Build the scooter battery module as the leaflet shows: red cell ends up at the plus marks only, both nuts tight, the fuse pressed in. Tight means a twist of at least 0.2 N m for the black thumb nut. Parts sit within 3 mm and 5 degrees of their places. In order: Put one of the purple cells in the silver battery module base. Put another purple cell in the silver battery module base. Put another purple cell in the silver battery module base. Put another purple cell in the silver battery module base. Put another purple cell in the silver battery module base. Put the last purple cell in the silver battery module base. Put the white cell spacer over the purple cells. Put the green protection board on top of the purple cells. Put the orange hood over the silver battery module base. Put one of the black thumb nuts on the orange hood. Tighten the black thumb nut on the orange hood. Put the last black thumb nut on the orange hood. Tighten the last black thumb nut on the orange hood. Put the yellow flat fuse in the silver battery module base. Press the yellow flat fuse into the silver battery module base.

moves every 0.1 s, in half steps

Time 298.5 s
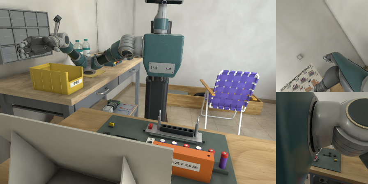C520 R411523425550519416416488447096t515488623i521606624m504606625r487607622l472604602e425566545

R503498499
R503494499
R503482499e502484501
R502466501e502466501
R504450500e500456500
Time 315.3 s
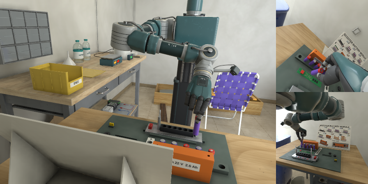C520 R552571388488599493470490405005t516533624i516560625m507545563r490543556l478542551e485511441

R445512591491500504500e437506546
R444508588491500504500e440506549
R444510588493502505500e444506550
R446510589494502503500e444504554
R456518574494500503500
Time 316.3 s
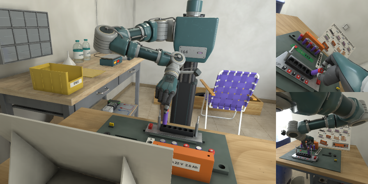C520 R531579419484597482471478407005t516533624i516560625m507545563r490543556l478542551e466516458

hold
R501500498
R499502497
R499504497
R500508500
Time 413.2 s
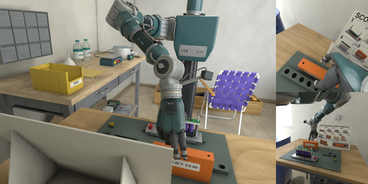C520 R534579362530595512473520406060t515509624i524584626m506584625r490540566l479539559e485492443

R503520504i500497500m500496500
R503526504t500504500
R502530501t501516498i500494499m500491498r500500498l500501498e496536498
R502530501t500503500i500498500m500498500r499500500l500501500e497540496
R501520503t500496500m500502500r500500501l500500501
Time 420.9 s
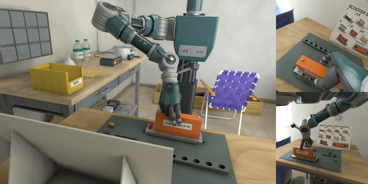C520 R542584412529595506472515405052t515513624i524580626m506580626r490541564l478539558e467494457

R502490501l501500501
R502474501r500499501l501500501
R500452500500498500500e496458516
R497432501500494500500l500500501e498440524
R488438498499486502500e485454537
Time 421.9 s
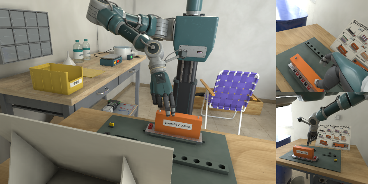C520 R530573408522597511504510401052t515513624i524580626m506580626r490540566l479539560e459488471

R460512490496464507500e480520530
R458514489496462507500e480520528
R459514487494462506500e486520522
R458512489494464506500e486522522
R458512489496464507500e489522517
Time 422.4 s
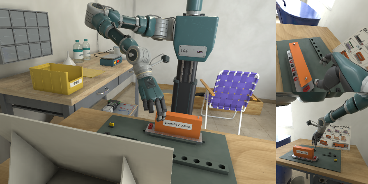C520 R519576405512598513535508407052t515513624i524580626m506580626r490540566l479539560e454493477

R458512489496462507500
R458512489495462504500
R458512489494462503500
R457514491492464502500
R457512491492462502500
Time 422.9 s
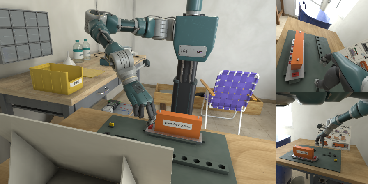C520 R508579402506599511561506421052t515513624i524580626m506580626r490540566l479539560e452500480

R457512491493462501500
R457512491493462501500
R457512491493464501500
R457512491492464502500e505520487
R458512489492462502500
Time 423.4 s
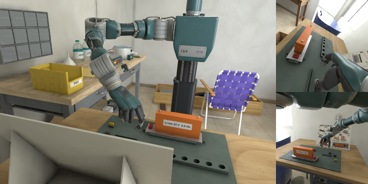C520 R496583399502600506583502445052t515513624i524580626m506580626r490540566l479539560e452508480

R458512489492462502500
R457512491495464502500
R457514491495464502500
R465520493495470502500
R480534496495480502500
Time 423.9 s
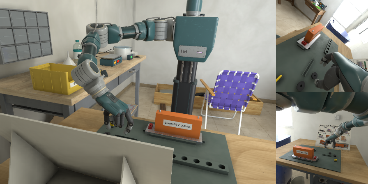C520 R484588395500600500597500475052t515513624i524580626m506580626r490540566l479539560e455513475

R491534500497490501500
R500520500
hold
R502498501
hold
R501500503t500505500i499494500m500495500
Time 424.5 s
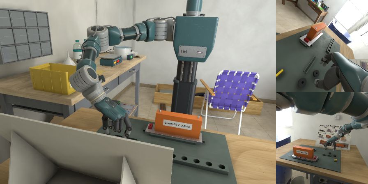C520 R483592395500600499598500478052t515513624i524580626m506580626r490540566l479539560e456516474

R502504501
R502506501t500505500i500494500m500495500
R502506501t500504500m500497500
R502512501t500509499i500494499m500495499r500500499l500500499
R502522501t499501500i500499500m500499500r500501500l501500500
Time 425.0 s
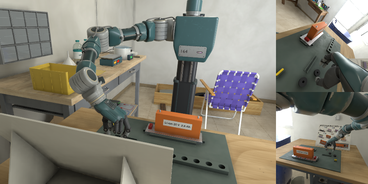C520 R483594395500600500598500478037t516521624i524572626m506573625r490540566l479539559e456518473

R504526502t499500500e507510490
R504526502r500500501l500500501
R502518501t500499500i500501500
hold
hold
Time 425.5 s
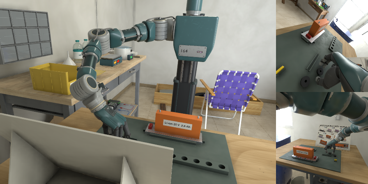C520 R483599395500600500597500478038t515520624i524573626m506573626r490540566l479539560e458520472

R504498502
hold
Rt500505500i500494500m500495500
hold
Ri500494500m500495500
Rt500504500i500494500m500495500
Rt500504500i500494500m500495500
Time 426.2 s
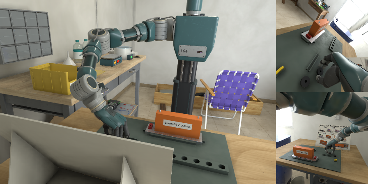C520 R483599395500600499597500478026t515525624i524565626m506567626r490540566l479539560e458520472

Rt500504500i500493500m500494500
Rt500504500i500493500m500494500
Rt500499500i500499499m500494500
Rt501505499i499496499m500498499r500500499l500500499
Rt501512497i498494498m500497498r500500497l500500498
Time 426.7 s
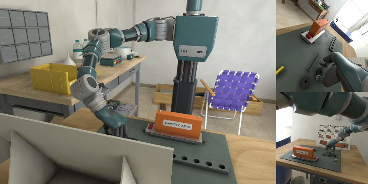C520 R483599395500600499597500478020t515526625i524561626m506560626r490540566l479539560e458520472

Rt501517496i498493498m500496497l501500497
Rt501513497i499494498m500496498r500500497
Ri499493498r500500497l501501497
R502488501r500500497
R502470501t501512497m500495498r500500497l500500498
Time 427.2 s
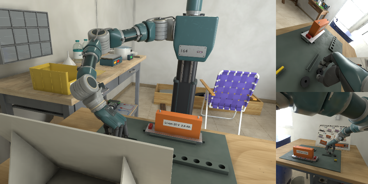C520 R483599395500600500597500478018t515528624i524561626m506561625r490540562l479540556e457519472

R510458503500494500500i499492497r500500497l500500498
R525458504500482500500t501513496l500500498
R540466506500470500500r500501497l500501498
R549474506500464500500t501514496l500501498e514488474
R551482507502462501500m500494497e518490471
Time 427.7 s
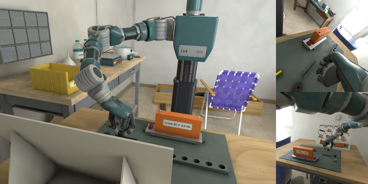C520 R489590396500600499600500496017t515528624i525560626m506561625r490541557l479541552e458516470

R553484508502462501500r499501499l500501499e521492466
R552484509500460500500l500501499
R552482509500460500500
R552484509500460500500t502515496r500502499
R553484508500462500500
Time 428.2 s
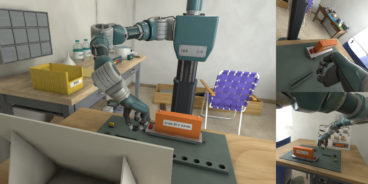C520 R502586398500600499595500531017t515528624i525560626m506561625r490542556l478542551e463514462

R553484508500462500500i497492497
R553482508502462501500e530490461
R551482507502460501500e532488461
R551484507502460501500
R550484508500462500500
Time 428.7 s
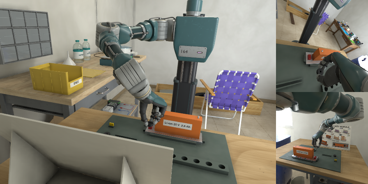C520 R515582400500600500578500562018t515528624i524561626m506561625r490543556l478542551e470512453

R552484509500462500500
R552484509500460500500
R553484508500460500500e538492466
R553484508500462500500e541486465
R553484508502462501500
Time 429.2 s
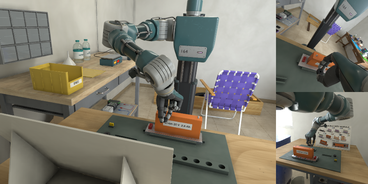C520 R528578402500600499552500586018t515528624i524560626m506561625r490543556l478542551e479510445

R552484509502462501500
R550484508500462500500
R550484508500460500500
R553484508500460500500
R553484508500462500500t500516496
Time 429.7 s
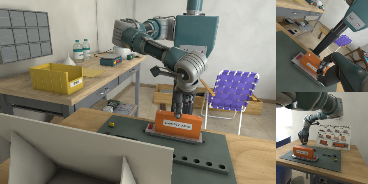C520 R541574404500600500518500598017t515528624i524560626m506561625r490543556l478542551e490508438

R553484508499462502500e550486474
R552484509500460500500e552484475
R552484509500460500500
R550484508500462500500
R551484507500462500500
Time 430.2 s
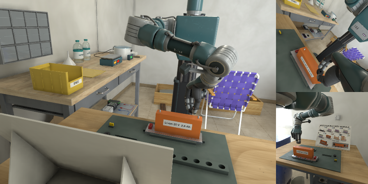C520 R554570406500600500483500599017t514529624i524560626m506562625r490543556l478542551e503505433

R545496506500468500500
R531518505499476502500
R516524504499486502500
R507514504
hold
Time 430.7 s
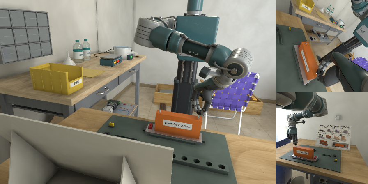C520 R560572406500600499465500594017t514529624i524560626m506562625r490543556l478542551e511507430

R501500503
hold
R500504500
R497510501
R497514501e503500499
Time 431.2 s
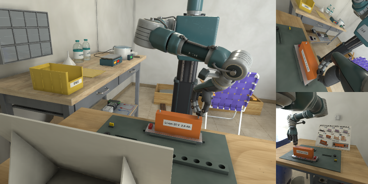C520 R560574406500600500465500594017t514529624i524560626m506562625r490543556l478542551e510507430

R499514502e503502499
R502510501
hold
R502500501
Rt503515495i499491497
hold
R502500501500514500500
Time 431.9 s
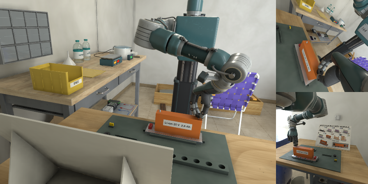C520 R560575406500600499465500594017t515529624i524560626m506562625r490543556l478542551e511508430

R501500503500536500500
R501500503500562500500e468510510
R501500503498588499500
R501502503498604499500e426510528
R501502503498610499500
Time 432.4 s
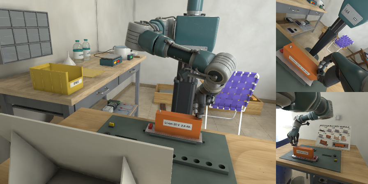C520 R560576406499600499525501597017t515529624i525560625m506562625r490543556l478542551e500510434

R501500503500610500500e414502542
R501502503499610497500
R503502504498612499500e414488554
R503502504498612499500
R503502504498604499500e438466548
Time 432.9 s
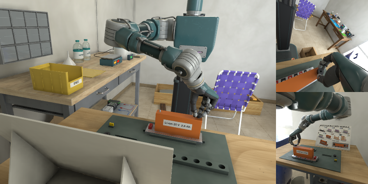C520 R560576407499600500595501532017t514529624i525560625m506562625r490543556l478542551e479508446

R504502502498592499500e462450534
R502504501498582499500e485422519
R502502501498568499500
R502502501497554501500
R501502503499546502500
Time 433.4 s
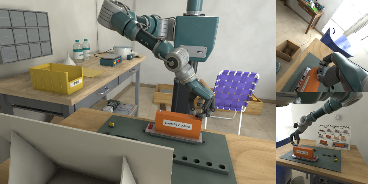C520 R561576406500600500595500468017t515529624i525560625m506562625r490543556l478542551e475490450

R501502503500542500500e517454498
R503504504500540500500e491506504
R504504505500550500500e465568511
R504504505502570501500e463614510
R504504502500586500500
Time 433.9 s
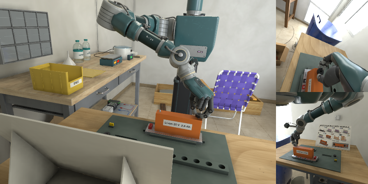C520 R561576407500600500568500427017t514530624i525560625m506563625r490543556l478542551e473496451

R502504501499598502500
R503504499499608502500
R503504499499612502500
R502504501499612502500e583538442
R502504501499612502500t504515496e595522442
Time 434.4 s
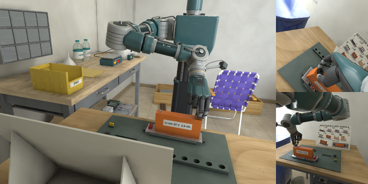C520 R560576406501600500481500402017t514529624i525560625m506562625r490543556l478542551e484511442

R502504501501610503500e593520450
R502504501501610503500e590494455
R502504501501604503500e584464461
R502502501501568503500e558468476
hold
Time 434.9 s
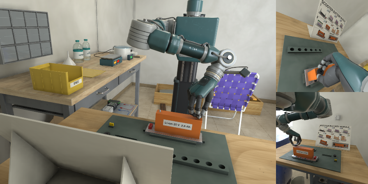C520 R560576406500600499413499451017t515529624i525560625m506562625r490543556l478542551e505508432

hold
R501504503502500501500
R501502503t503512497i498494498m500495498
R500500504502498501500t501504499i499498499m500498499
R500498504502494501500t499500500i500501500m500501500
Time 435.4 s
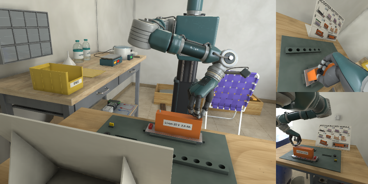C520 R560576406500600499412499452018t515529624i524560625m506562625r490543556l478542551e505508432

R500496504502482501500t499499500i500501500m500502500
R500494504502466501500t499498500i500502500m500502500
R501494503502440501500t500498500i500502500m500503500e468466513
R501496503500416500500t500495500i500507500m500506500r500499501l500499501
R501498503500398500500t500491500i500513500m500510500r500499502l500500503
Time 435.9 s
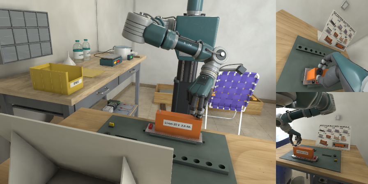C520 R560575406499600500439500421025t515525624i525564625m506566625r490543556l478542551e498502435

R501500503500390500500t500493500i499511500m500509500r500498506l500499504e419462545
R502500501500388500500t500496500r500499504l501497504
R504498502501388498500r500499507l501498505e419468559
R504500502503388499500r500499505
R504498500500392500500r500499503e460452542
